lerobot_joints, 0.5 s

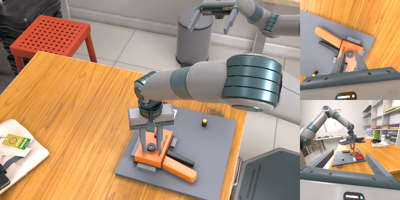R joints 40 40 -17 118 -62 63 -20, 520 -95 215, 2 100 -8, 96 -4 -26, 128. L joints -34 145 13 109 -50 50 149, 555 373 71, 0 0 -100, 86 52 0, 36. Torso joints 519. Camera 283 1009 1006, 27 -63 -72, -93 -38 -2
{"right_j1.pos": 39.9, "right_j2.pos": 40.0, "right_j3.pos": -17.3, "right_j4.pos": 118.4, "right_j5.pos": -62.5, "right_j6.pos": 62.7, "right_j7.pos": -19.6, "right_grip.pos": 100, "left_j1.pos": -34.5, "left_j2.pos": 145.2, "left_j3.pos": 13.3, "left_j4.pos": 108.6, "left_j5.pos": -50.0, "left_j6.pos": 50.4, "left_j7.pos": 149.2, "left_grip.pos": 28, "t1.pos": 518.7}

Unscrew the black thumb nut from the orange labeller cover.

{"right_j1.pos": 39.9, "right_j2.pos": 40.0, "right_j3.pos": -17.4, "right_j4.pos": 118.4, "right_j5.pos": -62.5, "right_j6.pos": 62.7, "right_j7.pos": -19.6, "right_grip.pos": 100, "left_j1.pos": -38.5, "left_j2.pos": 136.4, "left_j3.pos": 24.9, "left_j4.pos": 108.7, "left_j5.pos": -60.7, "left_j6.pos": 59.8, "left_j7.pos": 128.6, "left_grip.pos": 28, "t1.pos": 519.0}
